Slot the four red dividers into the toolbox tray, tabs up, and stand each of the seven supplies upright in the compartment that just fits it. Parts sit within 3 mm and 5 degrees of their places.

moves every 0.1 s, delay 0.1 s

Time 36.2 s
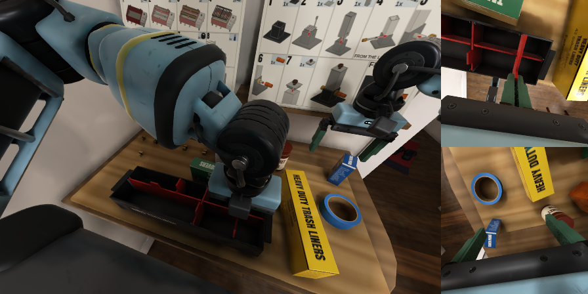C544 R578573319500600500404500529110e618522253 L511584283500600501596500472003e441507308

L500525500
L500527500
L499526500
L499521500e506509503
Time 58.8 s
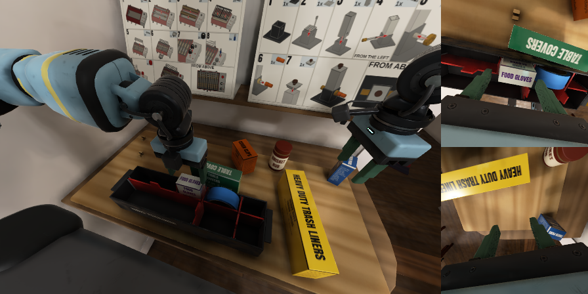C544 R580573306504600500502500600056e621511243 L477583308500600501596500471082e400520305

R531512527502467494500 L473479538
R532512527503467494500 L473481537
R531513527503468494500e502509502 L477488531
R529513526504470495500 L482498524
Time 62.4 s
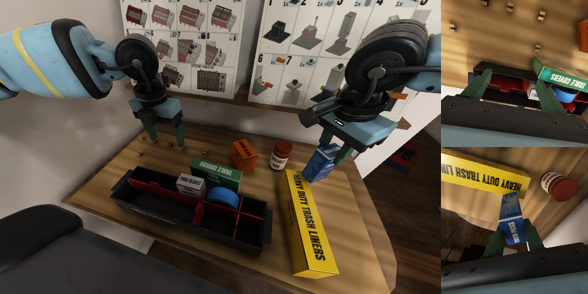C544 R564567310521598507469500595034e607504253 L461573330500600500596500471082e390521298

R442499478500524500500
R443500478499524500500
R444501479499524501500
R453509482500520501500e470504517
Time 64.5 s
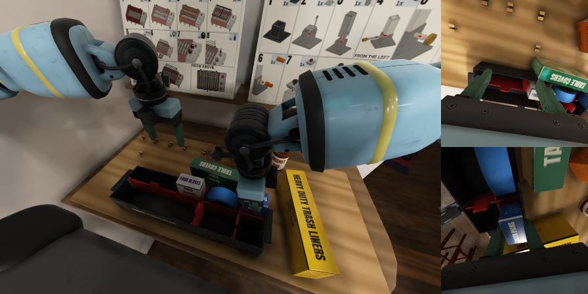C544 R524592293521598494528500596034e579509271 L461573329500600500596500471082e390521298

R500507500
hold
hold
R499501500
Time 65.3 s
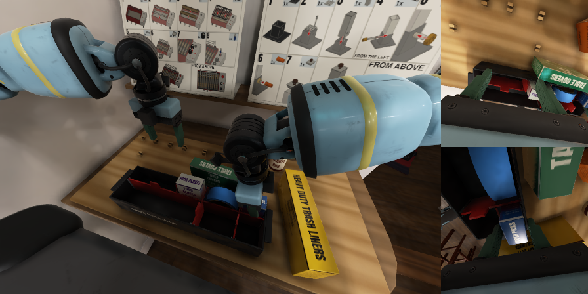C544 R524595293522597494528500596046e578511272 L461573329500600500596500471082e390521298

R499497500
R496484501e497489496
R493471504500499501500
R494472517500494502500
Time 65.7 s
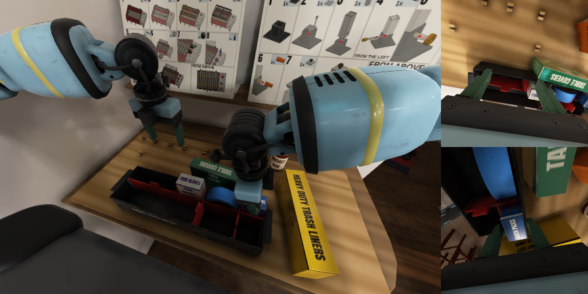C544 R523591294521598494528500596046e578509272 L461573330500600500596500471082e390521298

R496481532500488504540
R496491548501483506540
R495499557501480507540
R495503560500478508540
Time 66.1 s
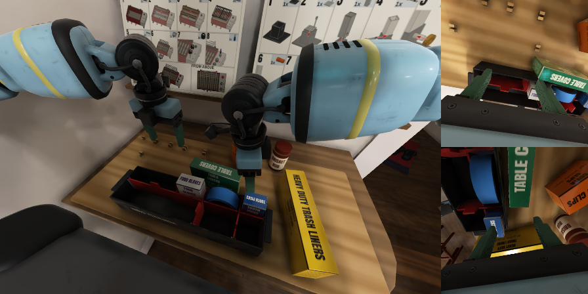C544 R520584309515599498508500600076e577510272 L461573330500600500596500471082e390521298

R495503560500477508527e483525513
R496504555500479507500e478524512
R496505550500481507500e474524511
R496510537500486505500
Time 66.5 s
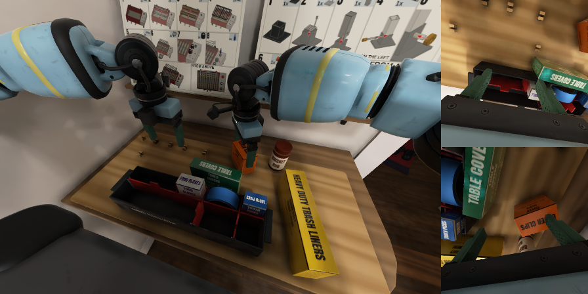C544 R518585334504600500477501597110e570521278 L461573330500600500596500471082e390521298

R498515523500491503500
R499512511
hold
hold
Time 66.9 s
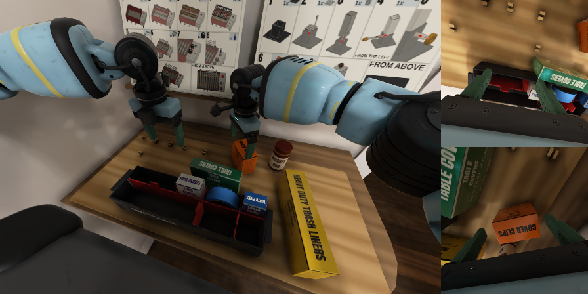C544 R517590342500600499466501594110e562529280 L461573329500600500596500471082e390521298

hold
R501506501
R501512501501499500500
R501516500
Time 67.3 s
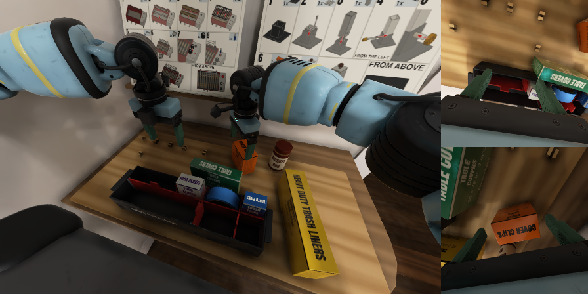C544 R517591343500600500466500594110e562529280 L461573329500600500596500471082e390521298

R500516500
R500515500
R500513500500500500460
R500508500500500500460
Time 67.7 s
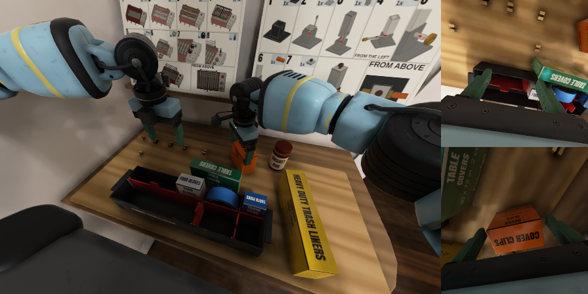C544 R517598343500600500465500594108e563533281 L461573329500600500596500471082e390521298

R500502500500500500460
R500501500500500500490
R500499500500500500490
R500490500500500500490
R500477500
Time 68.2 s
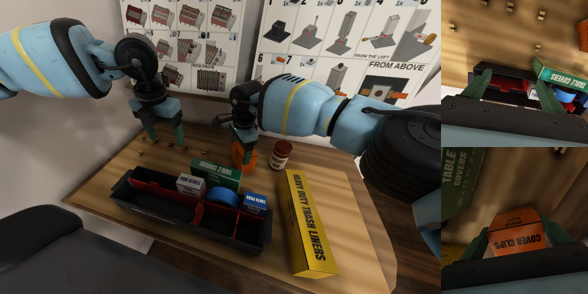C544 R517599343500600500465500594092e563534281 L461573329500600500596500471082e390521298

R500463500
R500454500
R500449500
R499451497500499500500
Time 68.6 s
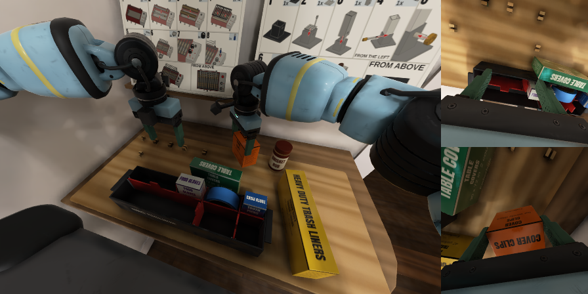C544 R517585343500600500465500594092e562527280 L461573329500600500596500471082e390521298

R495460486500494500500
R490469472500488500500
R486481459500482500500
R483489449499478500500e523481490
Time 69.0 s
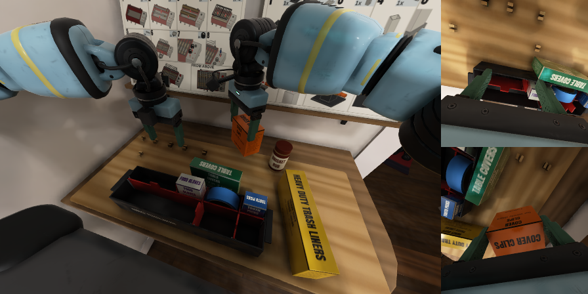C544 R515567337500600501457499590092e565517277 L461573329500600500596500471082e390521298

R481494443499476500500e520483490
R480495441499475500500e516486491
R479496441499475500500e511490493
R479496442499475500500e504491495
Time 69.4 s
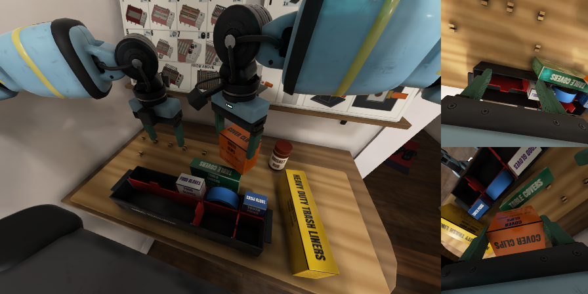C544 R508563313500600501428499570092e574510273 L461573330500600500596500471082e390521298

R480498443499475500500e501493496
R481501446500476500500e498495498
R485511457500482500500e496502502
R489522471499488500500e497508505
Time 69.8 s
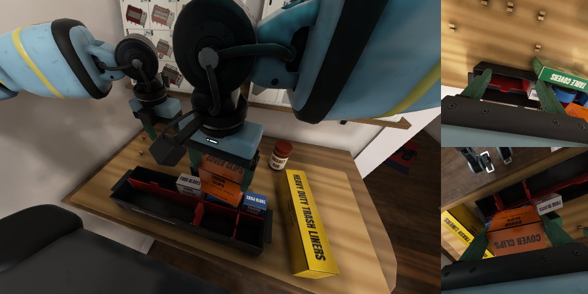C544 R500563289500600501408499539092e575506271 L461573330500600500596500471082e390521298

R494527485499493500500e497511506
R498524495e499510505
R500515499e500506503
hold
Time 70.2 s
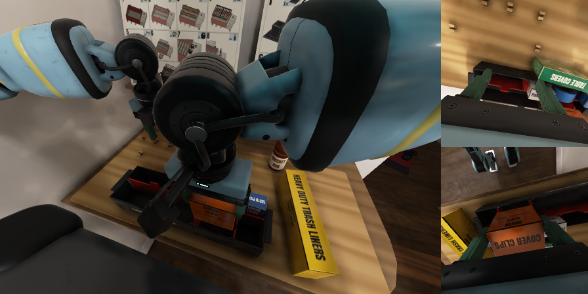C544 R497572281500600500404500528092e573510273 L461573330500600500596500471082e390521298

hold
hold
R499500501
R499503502500500501500
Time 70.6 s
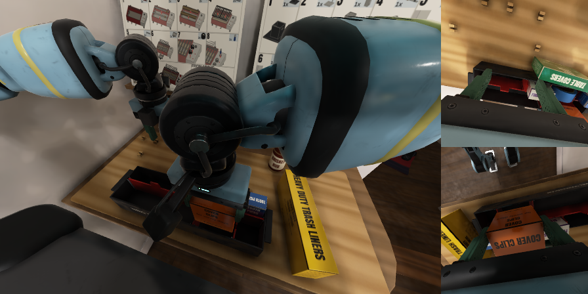C544 R497574281500600500404500528092e573511274 L461573330500600500596500471082e390521298

R499512502
R500522501
R500531500
R499534499
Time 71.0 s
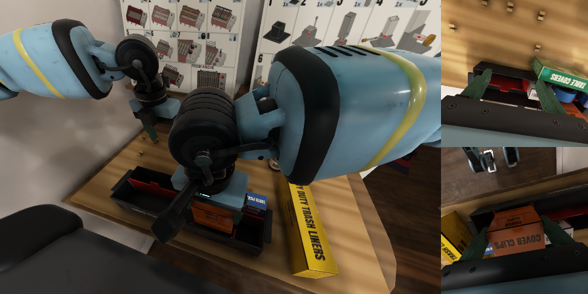C544 R497581281499600500404499528092e573514275 L461573330500600500596500471082e390521298

R499533499e496515506
R499529499e496513505
R500522500e496508503
R500515500
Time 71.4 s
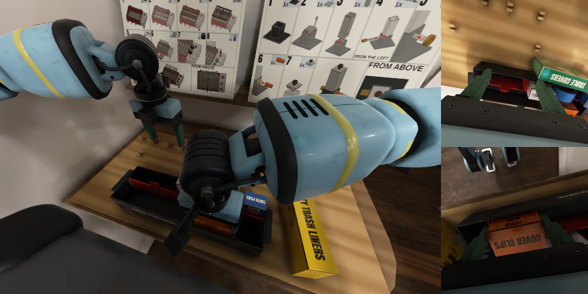C544 R496595281499600500404499528092e572521278 L461573330500600500596500471082e390521298

R500507500
hold
R501501500
hold
hold
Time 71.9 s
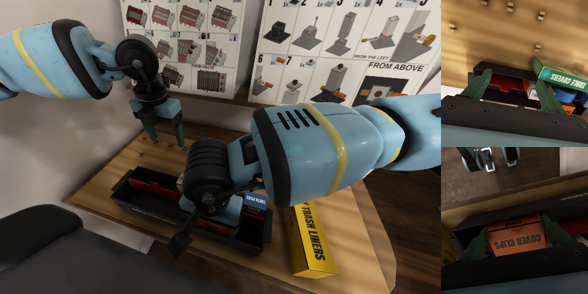C544 R496598281499600500404499528092e571522278 L461573330500600500596500471082e390521298

R501501500
R502501500500500500512
hold
hold
hold
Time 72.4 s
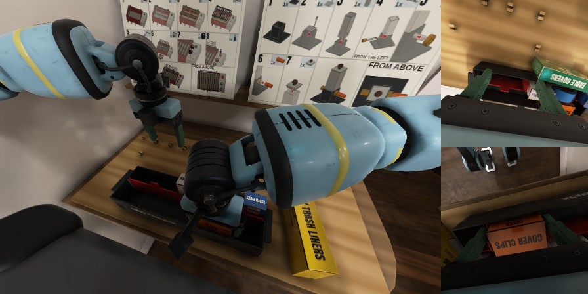C544 R497598281499600500404499528104e571522278 L461573330500600500596500471082e390521298

R500497500
R500484500
R501471501
R506467507
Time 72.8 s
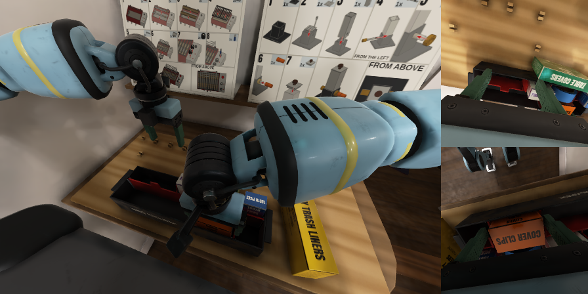C544 R497593281499600500404499528104e572521277 L461573330500600500596500471082e390521298

R514471514500500500472
R525481525501499499500
R535491535502499499500
R540497540502500499500e526502492
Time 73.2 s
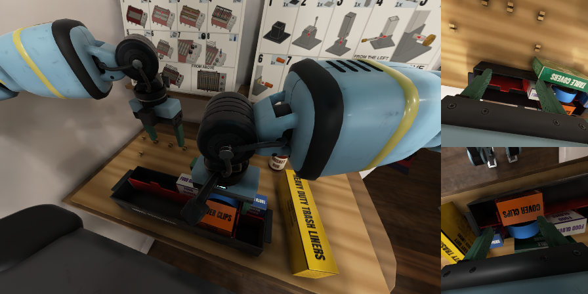C544 R505583289500600501404499527076e578517275 L461573330500600500596500471082e390521298

R541498542502500499500
R540497541503499499500
R541497541503499499500
R541497541
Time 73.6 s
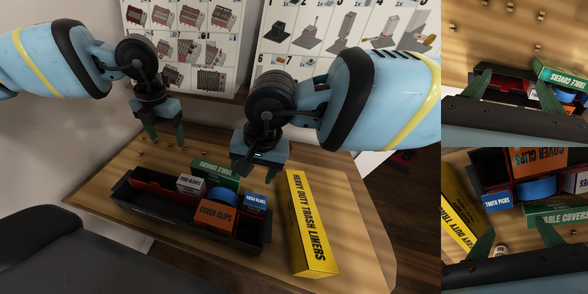C544 R522582308500600505404499526076e590518272 L461573330500600500596500471082e390521298

R541497541502500499500e511504496
R541497542503499499500e508503497
R540497542504499499500e507506498
R538499538503500499500e503508501
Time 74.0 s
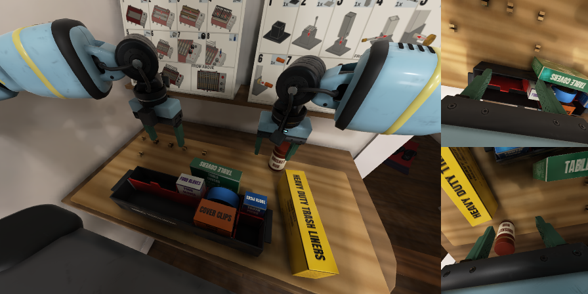C544 R540580326501600508403499525076e595521270 L461573330500600500596500471082e390521298

R535500535502500499500e499507503
R526505527502499499500e498506503
R517510519
R508510509
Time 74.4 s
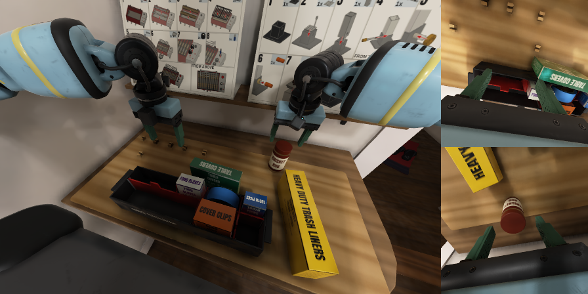C544 R553582340502599510403499524076e596524270 L461573330500600500596500471082e390521298

hold
hold
hold
R500505500501501499500
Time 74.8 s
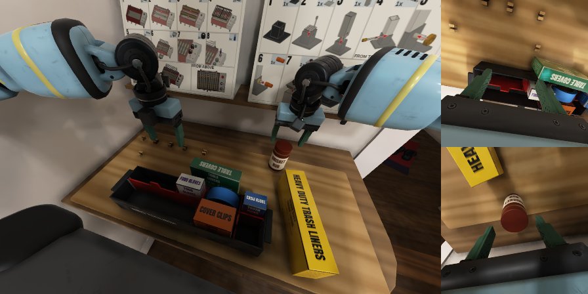C544 R554583341502599511403499524076e596526271 L461573330500600500596500471082e390521298

R500511501
R500515501501500500500
R500516502
R501515502
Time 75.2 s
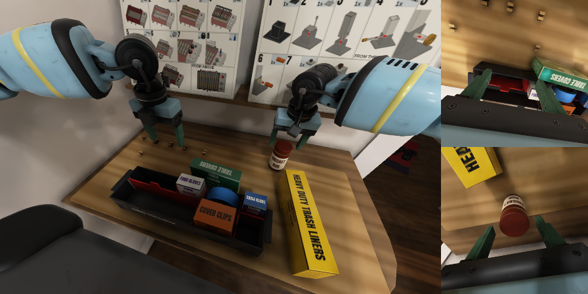C544 R554588341503599512403500525076e596527271 L461573330500600500596500471082e390521298

R500513502500500500460
R500508501500500500460
R500503500500500500460
R500500499500500500460
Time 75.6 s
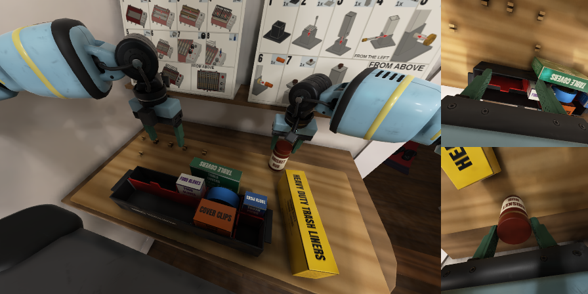C544 R554593342503599512403500525056e596530272 L461573330500600500596500471082e390521298

R500500499500500500490
R500500500500500500490
R500498500500500500490
R500489499
R499476497
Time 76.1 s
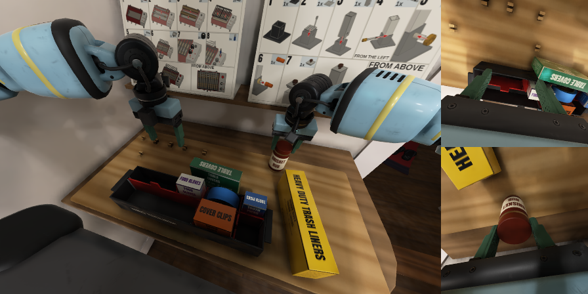C544 R555593342503599512403500525055e596530272 L461573330500600500596500471082e390521298

R499462496
R498453494
R498447494
R497448492
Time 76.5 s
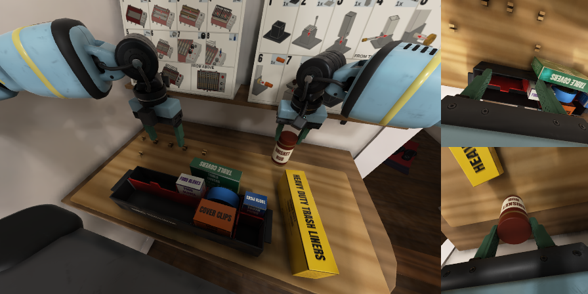C544 R554578340503599512403500525055e596523270 L461573330500600500596500471082e390521298

R491458484e498475492
R484469473e503477489
R476482460500501500500e508482487
R471491451e509485487
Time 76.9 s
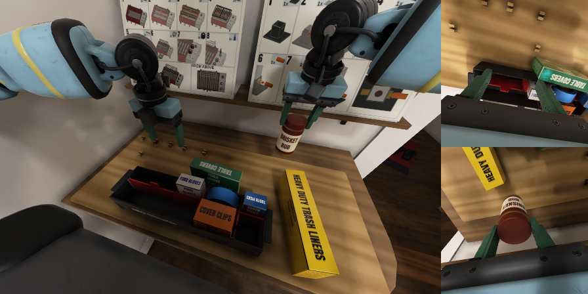C544 R550560333503599513403500525055e596513266 L461573330500600500596500471082e390521298

R469496447499501500500
R468496446
R467498445499501500500
R467497446e495485494
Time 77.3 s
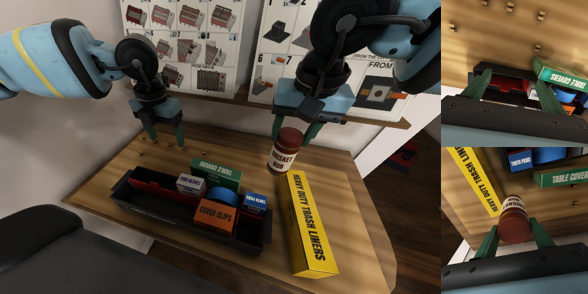C544 R538557311503599512404500526055e599507261 L461573330500600500596500471082e390521298

R468499447e491483495
R468501448499501501500e488484497
R474511458
R482520470500501500500
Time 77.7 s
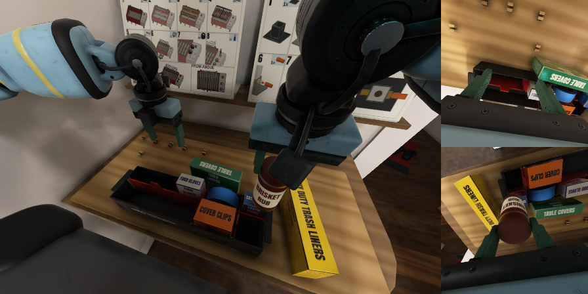C544 R524557287503599512404500528055e596501259 L461573330500600500596500471082e390521298

R491524485
R497522497
R499514501
hold
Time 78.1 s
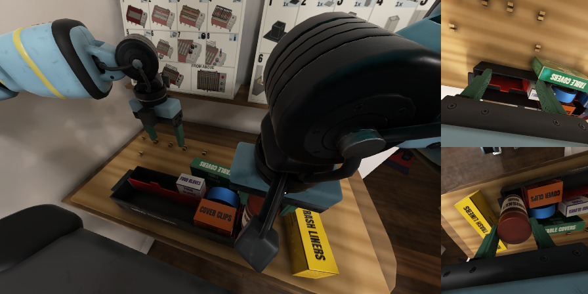C544 R520566280504599512404500528055e593502262 L461573330500600500596500471082e390521298

hold
hold
R499500502500499501500
R499503503
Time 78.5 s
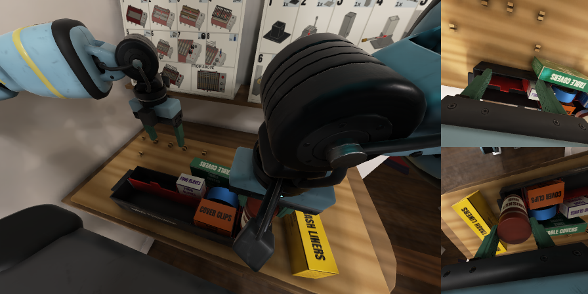C544 R519567280503599512404500528055e593503262 L461573330500600500596500471082e390521298

R499512502e499504503
R500522500e498507505
R500530499499500500500e498512508
R500534500e498515510
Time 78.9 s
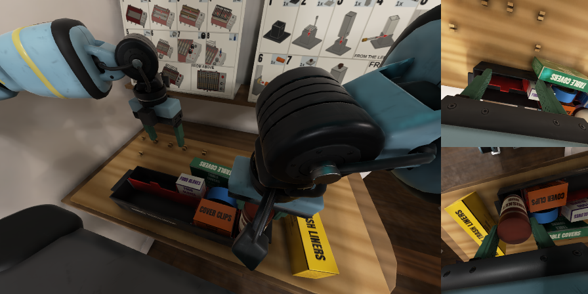C544 R519574280503599512404499528055e593505263 L461573330500600500596500471082e390521298

R500532500e497515510
R500529500e497515509
R500522499e497510506
R500515499
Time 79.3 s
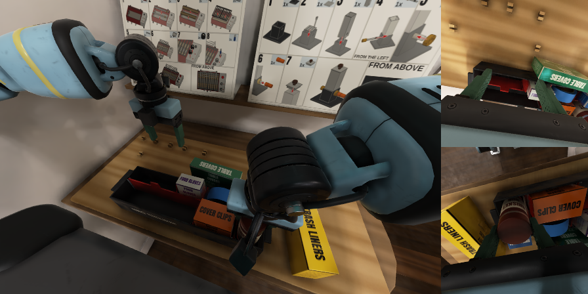C544 R519588280503599511404499528055e591511268 L461573330500600500596500471082e390521298

R500507500
hold
hold
R500501500500500500511
hold
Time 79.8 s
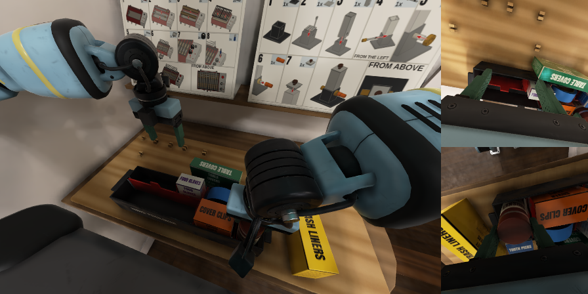C544 R519591280503599511404499528055e591513269 L461573330500600500596500471082e390521298

hold
hold
R500498500 L502499499500499500494
R500484498 L514495494
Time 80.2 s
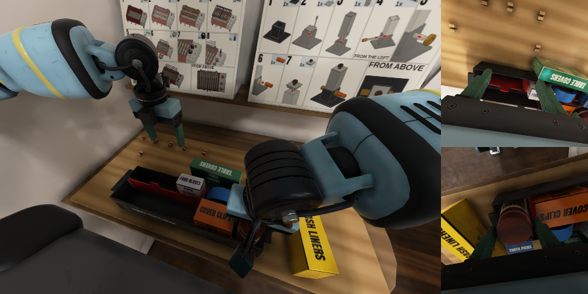C544 R519591280503599511404499528066e591513269 L461573330500600500596500472082e390521298

R502470497 L528491488500499500500
R516469496 L542496483500498500500e531485513
R532476496499500500500 L551504479500497500500
R546485495498500501500e545500469 L555508477500497500500
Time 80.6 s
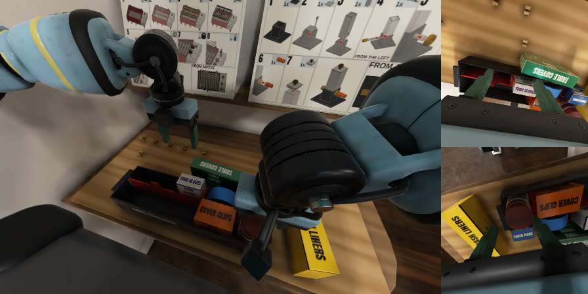C544 R524580279503599511404499528066e595509265 L475571324500600500597500474076e398517302

R556490494497500501500e551506461 L556509476499497500500
R559493493497500501500e550511456 L555508477499497500500
R559493493497500500500e547514453 L555509476500497500500
R559493494497500500500e540515452 L555508476500497499500
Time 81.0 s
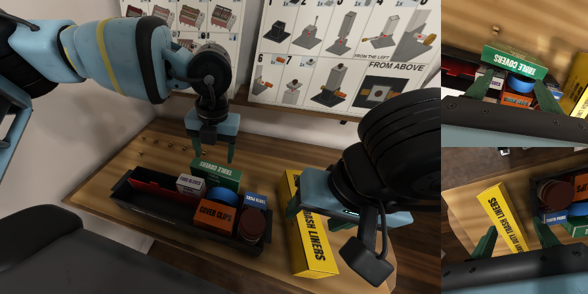C544 R547576277501600508404498528066e616511249 L499575314499600500598501479076e419514309

R560493494497500500500e536518450 L555508476500497499500
R560492494497500500500e530519451 L555508477500497500500
R560492494498500500500e524519452 L555509477500497500500
R557493494498500500500e518518457 L555509477500497499500
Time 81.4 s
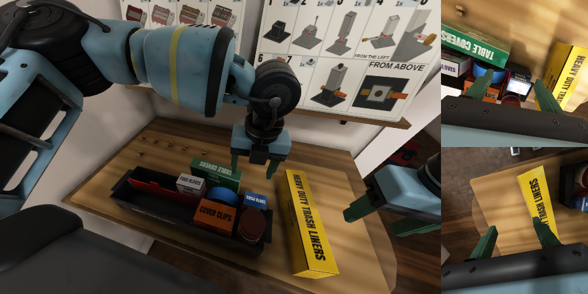C544 R573572274500600503404499527066e633519228 L523579304499600500599501483076e444513311

R552496495498500500500e512515464 L554509477500497499500
R540503496498500499500 L551508478500498500500
R527509497 L546509480500498500500
R513507499499501500500 L534513485500498499500
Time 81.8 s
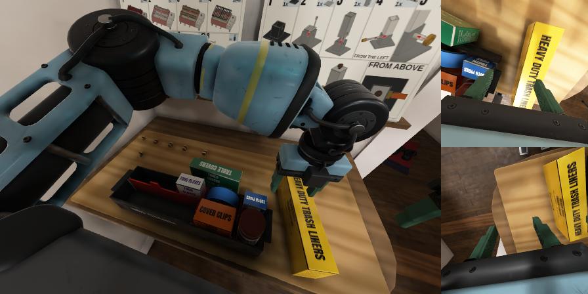C544 R593572273499600501404499527066e639526212 L546583295499600500599501487076e468515306

L522515491
R500500501 L510510497
hold
L500500500
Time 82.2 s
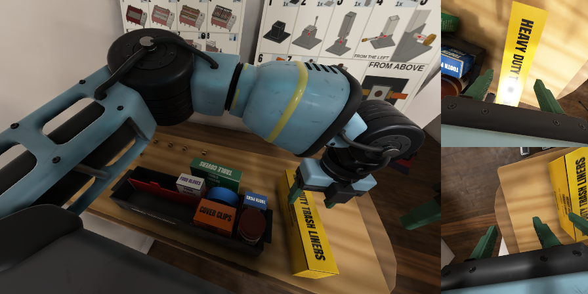C544 R596574272499600500404499528066e640528210 L555588291499600499599501489076e479520302

hold
L500501500
L500507501501499500500
L500513501
L500516500
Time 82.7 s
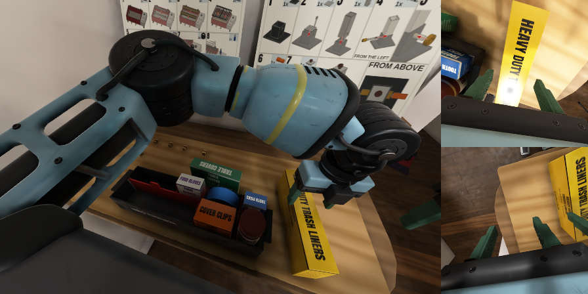C544 R596574273499600500404499528066e640528210 L555590292500600500599501490076e480520302

L499516499
L499515499
L500513500500500500460
L500508500500500500460
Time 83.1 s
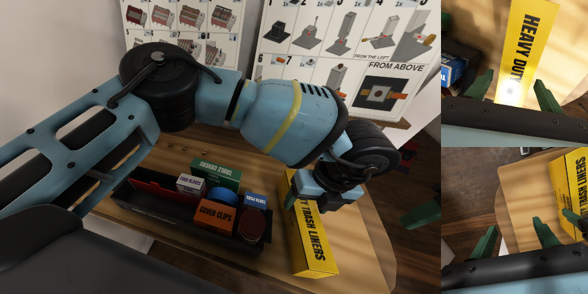C544 R596574273499600500404499528066e640528210 L555596291499600500599501490076e480523302

L500503500500500500460
L500500500500500500460
L501498500500500500490
L501490500500500500490
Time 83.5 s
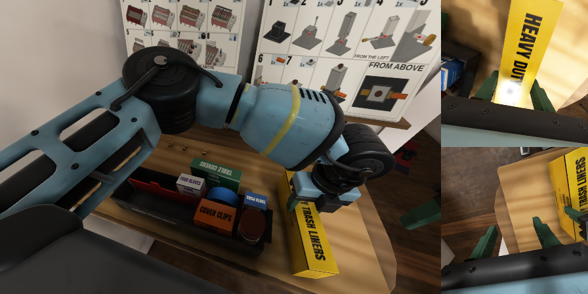C544 R596574273499600500404499528066e640528210 L555598291499600500599501490056e481525303

L501478500500500500490
L500463500
L499451500
L500445500
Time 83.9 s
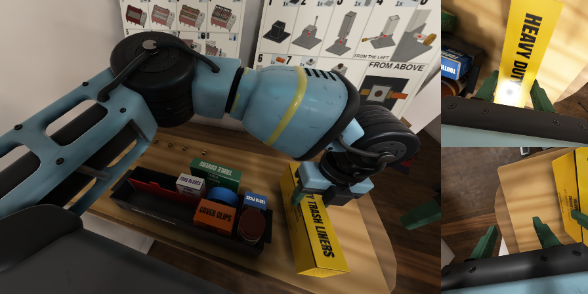C544 R596574272499600500404499528066e640528210 L555587291499600500599501489056e480521302

L499444501500501500500
L492452501500505500500
L481463501500509499500
L465476502500517499500
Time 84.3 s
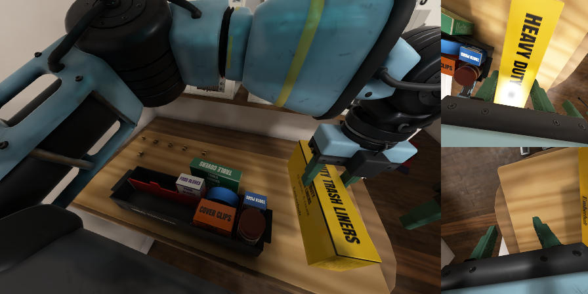C544 R595574273499600500404499528066e639528210 L552566291499600500599501484056e476511299

L451486504500524500500e454491517
L443493505500528501500e448498519
L440496505500530501500e444503518
L439498504500531500500e441506515
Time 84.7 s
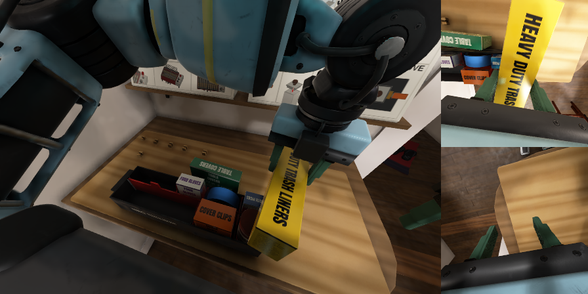C544 R596574272499600500404499528066e640528210 L531561293500600501586501450056e458507305

L439498504499531500500e442510511
L439498504499530501500e442513507
L440497504500530501500e442513502
L440497504500530501500e440513497
